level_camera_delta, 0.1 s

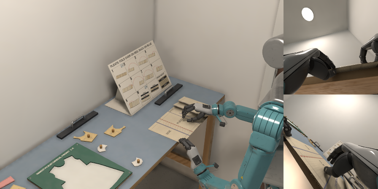R 236 1028 1461, -70 71 11, -70 -70 11, 20, tips 15 31 124, 21 65 125, 4 66 125. L 201 1054 1298, -49 -6 87, 26 94 21, 2, tips 16 -39 123, 21 -55 125, 5 -58 125. Base. Camera 1056, 0 52 86, 100 0 0

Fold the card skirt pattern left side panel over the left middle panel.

R501508500500500498522t498478502m500500500 L499499502515500489502t500502501i500499501m500499501 B500500500
